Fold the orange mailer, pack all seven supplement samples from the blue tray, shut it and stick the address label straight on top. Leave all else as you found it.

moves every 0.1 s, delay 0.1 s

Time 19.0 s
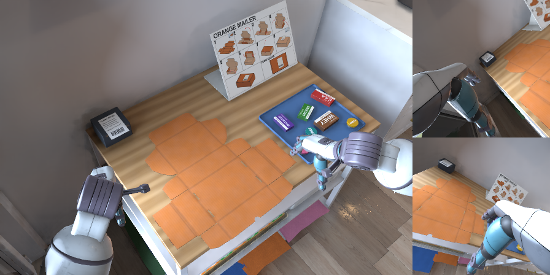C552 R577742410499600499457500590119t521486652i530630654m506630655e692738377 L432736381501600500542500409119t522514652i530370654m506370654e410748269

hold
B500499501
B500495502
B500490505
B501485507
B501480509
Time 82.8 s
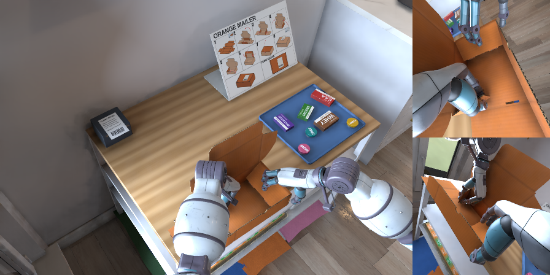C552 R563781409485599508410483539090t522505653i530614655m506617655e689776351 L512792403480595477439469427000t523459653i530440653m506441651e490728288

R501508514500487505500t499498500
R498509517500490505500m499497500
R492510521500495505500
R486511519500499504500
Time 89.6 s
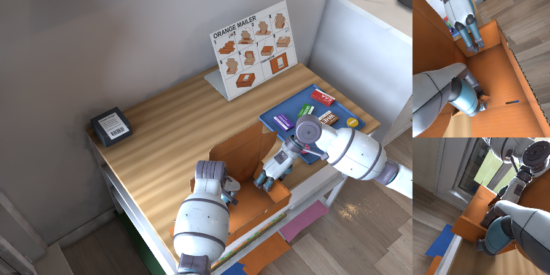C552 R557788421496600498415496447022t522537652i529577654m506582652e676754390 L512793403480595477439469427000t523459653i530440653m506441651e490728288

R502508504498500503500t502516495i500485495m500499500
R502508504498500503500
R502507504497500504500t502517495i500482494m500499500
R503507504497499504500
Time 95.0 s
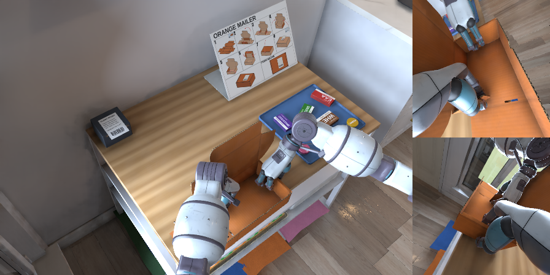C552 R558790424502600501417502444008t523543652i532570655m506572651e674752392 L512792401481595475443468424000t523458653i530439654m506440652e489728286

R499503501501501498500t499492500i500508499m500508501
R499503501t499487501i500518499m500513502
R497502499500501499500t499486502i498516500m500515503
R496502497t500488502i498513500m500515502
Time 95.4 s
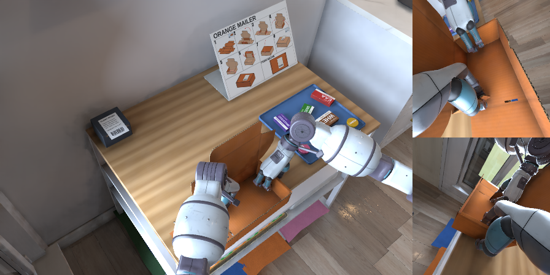C552 R557790425504600503417505445024t522536652i532579654m506581652e673751393 L512792401481595475443468424000t523458653i530439654m506440652e489728286

R496502496t500489501i498509500m500513501 L500503499
R496502496t500489500i499509500m500512500
R496503496t500489500i500510500m500511500
R496503497t500488500i500511500m500511500
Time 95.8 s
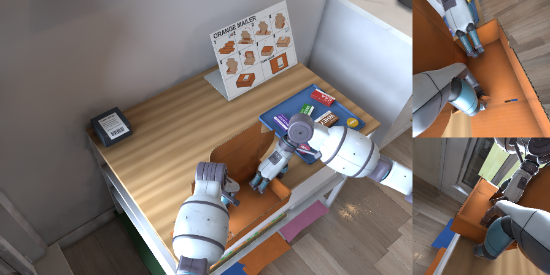C552 R555790423505600502416506446059t521519653i530596654m506600654e671752392 L512792401481595475443468424000t523458653i530439654m506440652e489728286

R496503497t500491500i500509500m500509500
R496503497m500505500
R496503497m500501500 Lm501504498
R496503497m500498500
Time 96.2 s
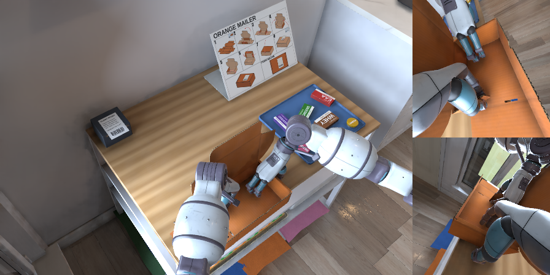C552 R554791422505600502416506446079t521509653i530607655m506610654e670752392 L512792401481595475443468424000t523458653i530439654m506440652e489728286

R497507498m500497500
R499511499
R500514499
R500518500
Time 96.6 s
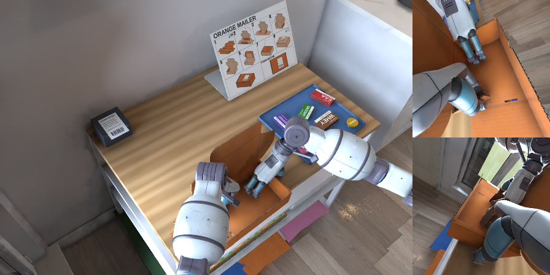C552 R552792421504600502416505446078t521509653i530606654m506608654e669753392 L512792401481595475443468424000t523458653i530439654m506440652e489728286

R501518500i500503501
Rm500501501
Ri499505501
R501517500
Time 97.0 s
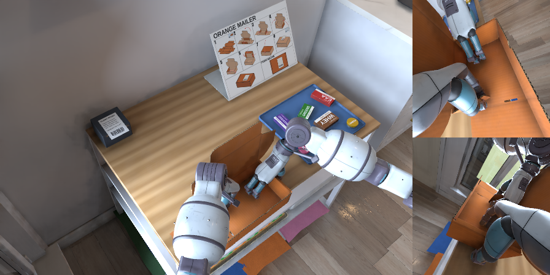C552 R552793421501600500416501445076t521509653i530604654m506606654e670753391 L512792401481595475443468424000t522458653i530439654m506439652e489728286

Ri499506500m500502501 Lt502481495i499510496m500503499
Ri500507500 Lt501494499i500504499m500501500
R501517501 L499502501t500501500i500499500m500499500
Ri500508501m500502501
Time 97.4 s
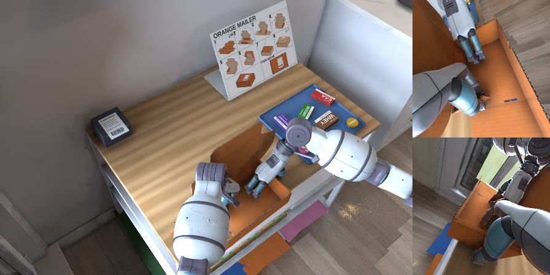C552 R552793421501600500416500445076t521509653i530604654m506606654e670753391 L512792401481595475443468424000t522459653i529440654m506439652e489728286

Rm500502501 L498501502t500499499i500498500m500499500
R501517500i499508500 Lt500499499m500499500
Ri499508500 L497499501500501500500t501501499i500496500m500496500
Ri499508500m500501501 L496494498505503497500t500505500i500487501m500488501
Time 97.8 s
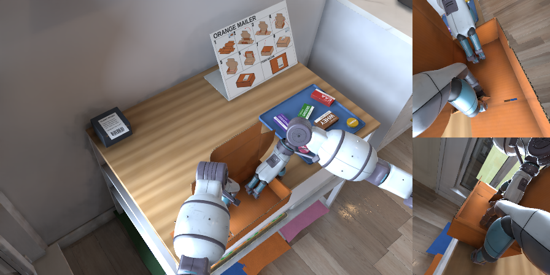C552 R553793421500600499416500445078t521509653i530606655m506608654e670753391 L512792400480594474443467425004t522462653i529438654m506438652e489728286

L494489495510505493500t500510500i500480500m500483502
Ri499508500 L492486492513506490500t499507501i500485501
L491486492514507489500t499503500i500493500
Ri499509500m501500501 L491482492515507489500t500498500
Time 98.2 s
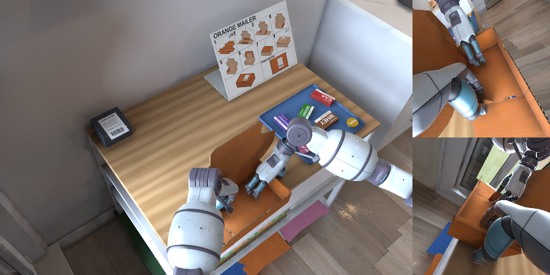C552 R553793421500600500416500445078t521509653i530606655m506608654e670753391 L511788399487598487436481425028t522469653i529420654m506422654e487729278

L492478491516506488500t500497500m500499500
L491468488518505487500t500497500e493501460
Ri499509500m500499501 L488464484519504485500t500497500
L478477472520503484500
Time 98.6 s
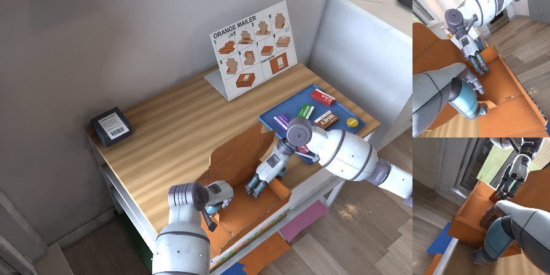C552 R553793421500600500416500445079t521509653i530606655m506608654e670753391 L509778395503599510429509430027t521467653i529420654m506420654e484731263

L471500460520502483500
Ri499510499 L466518456518500483500
Rm501498501 L468524461515500485500
L480519477509500490500
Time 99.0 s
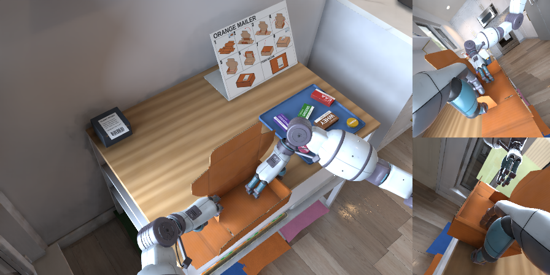C552 R553793421500600500416500445078t521509653i530606655m506608654e670753391 L498774380527588539435546440025t522465653i529419654m506420654e489739236

L492509493
L498502502
hold
hold
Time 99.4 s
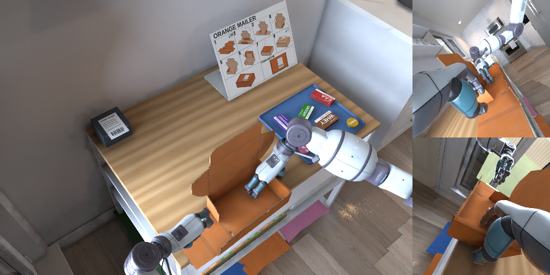C552 R552793421500600500416500445079t521509653i530609654m506607654e670753391 L495777376532584544437554443025t522465653i529419654m506420654e490741234

Ri500507500m500499502
L499503501
hold
Ri500507500m499499502 L499503501
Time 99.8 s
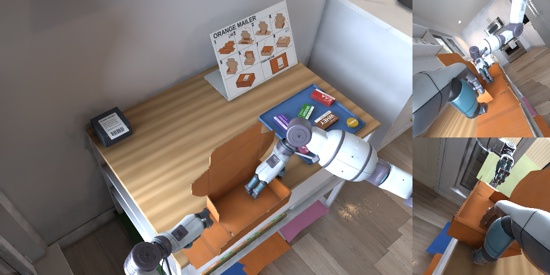C552 R552793421500600500416500445079t521509653i530609655m506607654e670753391 L495777376532584544437553443025t522465653i529419654m506420654e490741234

L499502501
Ri500506499
hold
Ri501505499 L496509492498501499500
Ri501501500 L493521476495503498500
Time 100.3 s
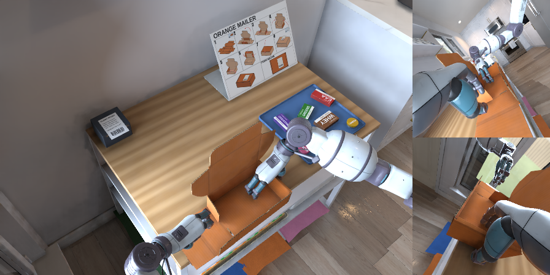C552 R552793421500600500416500445080t521509653i529612654m506606654e670754390 L495777376532584544437553443025t522465653i529419654m506420654e491741234

Ri501499500m499501502 L495528464493504498500e499495480
Ri501498501m499502502 L501526460494504498500e499493474
Ri501497501 L511518459496503498500
Ri501496501 L522510459
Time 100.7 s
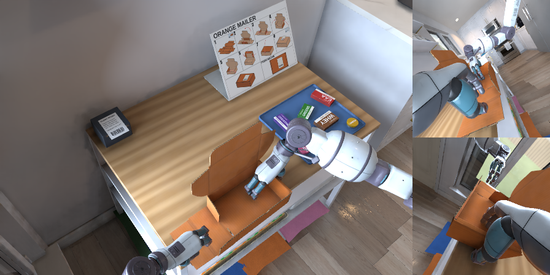C552 R552793421500600501416500445080t521509653i530613654m506606654e670754390 L494786362535586536436551442025t522465653i529419654m506420654e490739227

Ri501495501m499503503 L530505466498500500500
Ri501494501 L533503478498500501500
Ri501493501m499504503 L531502497498501501500e501495489
Ri501492500 L529502516497501502500e498500507
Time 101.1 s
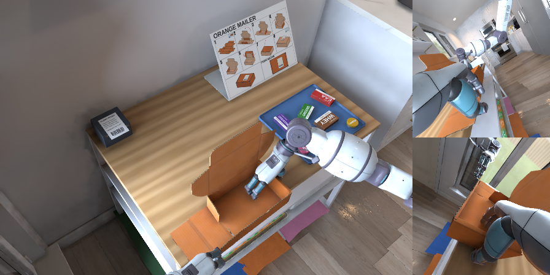C552 R552793421500600501416500446080t521509653i530612655m506605654e670754390 L507789347535588533435548441025t522465653i529419654m506420654e493735210

Ri501492500m499505502 L521501528497500502500e497505520
Ri501491500m499506502 L509501530497500502500
Ri500492500 L492500528
Ri500491500m499506502 L479500528
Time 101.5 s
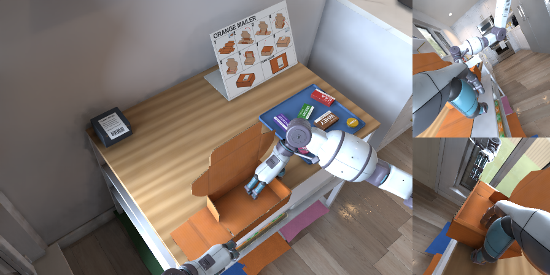C552 R552793421500600501416500446079t521509653i530610654m506605654e670754390 L514789357533590530433544440025t522465653i529419654m506420654e491738220

Rm499507502 L476500531499501498500
Ri500491500 L483500538499502495500m499499501
R503517502i500490500m499508502 L496501541497502494500
Ri500490501m499509503 L508502541495503495500e500506547
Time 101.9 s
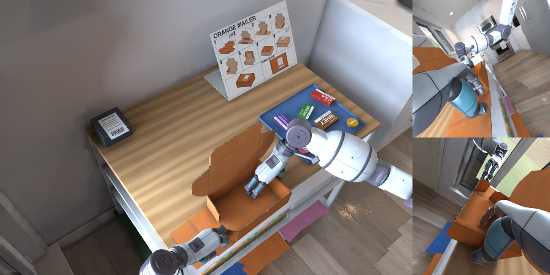C552 R552793421500600501416500446078t521509653i530609654m506605654e670754390 L507788370537588528434547441025t522465653i529419654m506420654e492742237

L516500536491503498500
Ri500490501m499509503 L521498530487503503500
Ri500489500m499509502 L525496522484503507500
Rm499510502 L528496516484502509500i500499501
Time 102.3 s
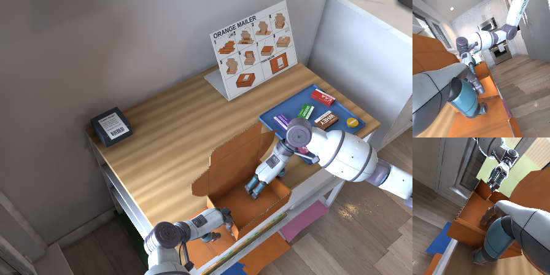C552 R552793421500600500416500446079t521509653i530609655m506606654e670754390 L513788381540590516432541439025t522465653i529420654m506419655e491741251

L527497509487501509500
L522499504491500508500i501499501
Ri500490500m499510502 L515500501495499505500
L507500500
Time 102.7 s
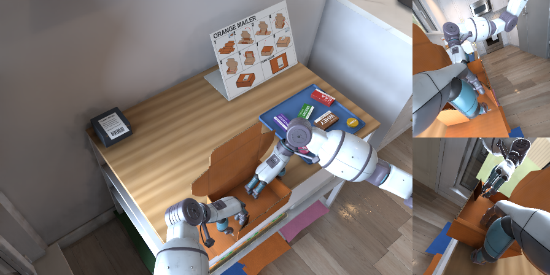C552 R552793421500600500416500446078t521509653i530607655m506606654e670754390 L524786384528596498427520434026t522465653i530420655m506419655e488737260

Rm499510502 L502501500i500499500
L500502501e498497500
Rm499511502 L501502501e498497500
Le499499500
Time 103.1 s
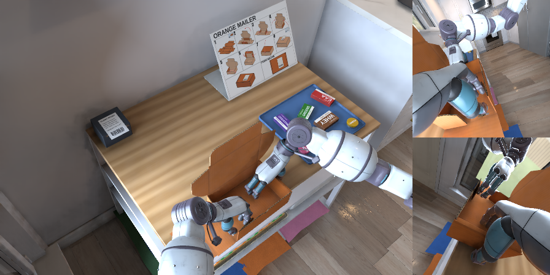C552 R552793421500600500416500446078t521509653i530607654m506606654e670754390 L526786384527596497427518434026t522465653i530419655m506419655e487736260

L501502501
L500502501
Rm498512502 L492503501503500498500i500499499
L478504501509500494500
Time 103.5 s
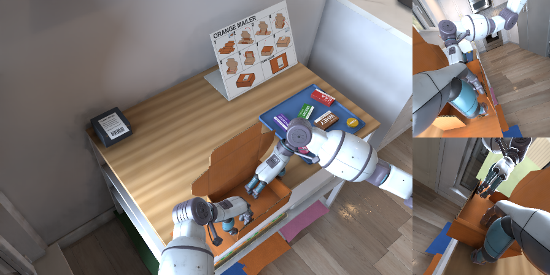C552 R552793421500600500416500446078t521509653i530607654m506606654e670754390 L526786383527596497427518433026t522465653i530419655m506419655e487736259

L469505498513499491500
Ri500490501 L469505494515499491500
L475506491514498492500i500501501
L481505490512498494500
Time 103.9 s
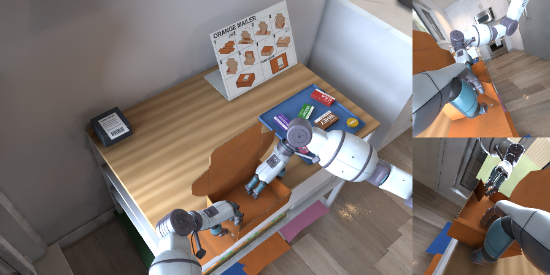C552 R552793421500600500416500446078t521509653i530607655m506607654e671754390 L517787383536592512431536437026t522465653i530418654m506419655e489740253

L487504491508498497500
Ri500492500m499511501 L491503493504499499500
Rm500510501 L494503494501499500500
L494502495501499501500
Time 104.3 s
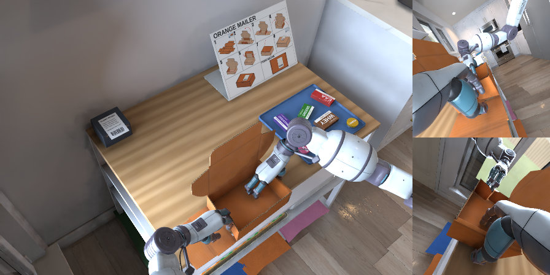C552 R552792421500600500416500446079t521509653i530606655m505609655e670754390 L511787379541588525435547441026t522465653i530419655m506419655e492743245

L494502495
Ri499492500 L494502494501500501500
Rm500508502 L494502494
Ri499493500 L494502494501499501500
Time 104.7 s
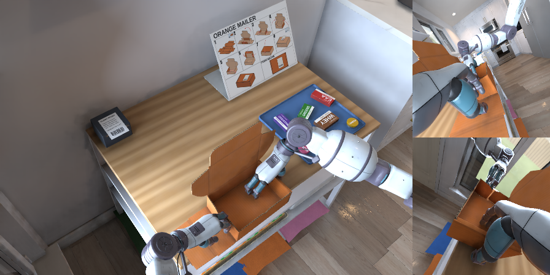C552 R552793421500600500416500446079t521509653i530606655m505610655e670754390 L509787376539588527434547441026t522465653i530419655m506419655e492743241

Rm500507501 L495502496
hold
Rm500506501
hold
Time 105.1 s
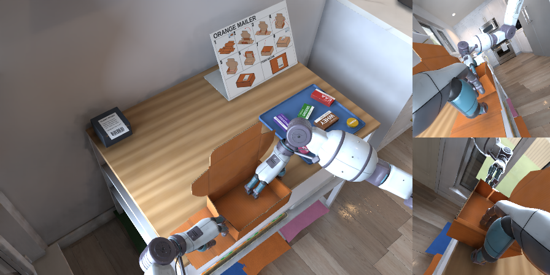C552 R552793421500600500416500446079t521509653i530606655m505609654e670754390 L507787374538588528435547441026t522465653i530419655m506419655e492742239

Ri499494500m501505502
hold
Rm501504502 L497501498t500501500i500498500m500499500e497497497
L488498482503501497500t500505500i500495500m500495500e498495482
Ri499495500 L476494463506501495500t500508500i500492500m500492500
Rm501503502 L469492452508501494500t500511500i500490500m500490500
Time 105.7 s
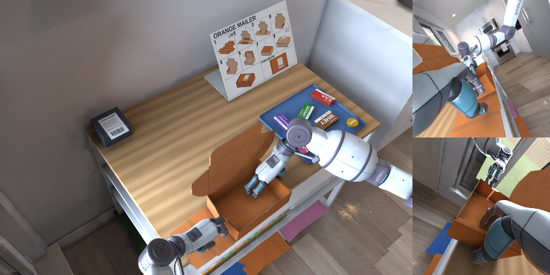C552 R552793421500600500416500446079t521509653i530606655m505609655e670754390 L506787371539587529435549442029t521466653i530417655m506417655e491741236

L469493453508502493500t500510500i500490500m500490500
Ri499496500 L470506464509502491500t500507500
Rm501503502 L471519479509501489500e510513501
Ri499497500 L481530496507501491500e510517516
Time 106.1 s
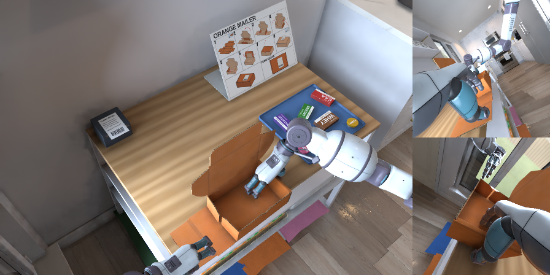C552 R552793421500600501416500446078t521509653i530605655m506609655e670754390 L493784353547579539439562450053t521478653i530405655m506405655e493740222

Rm501502502 L492530508504501494500e509516522
L507522516e508513519
Ri499498500 L515511518e506508511
Rm501501502 L517499517e503504504
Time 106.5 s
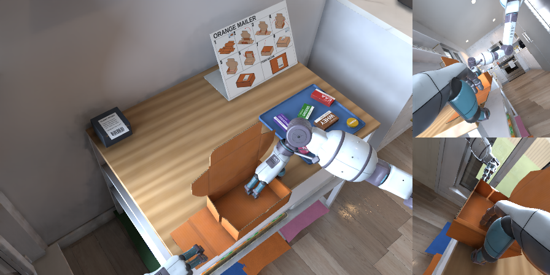C552 R552793421500600500416500446078t521509653i530605654m506609654e670754390 L490794354555570545446571455055t521480653i530405655m506404655e497747230

L516490515e501501499
Ri499499500 L512476511500499500500e497495494
L507465508e494490491
Rm501500501 L505460510e492489495
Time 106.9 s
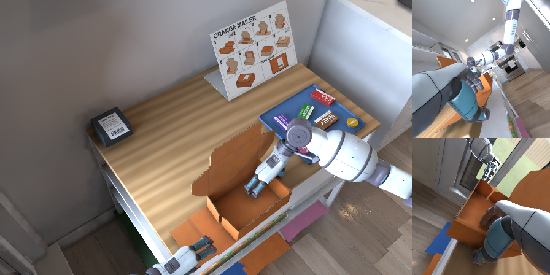C552 R552793421500600500416500446079t521509653i530605654m506609654e670754390 L497790359555571544445570455055t521480653i530405655m506404655e497747230

Ri499500500 L505463514e491492502
Rm500499502 L506464520e492493508
L507466524e492495512
Ri499501501m500498502 L509468528e493496517
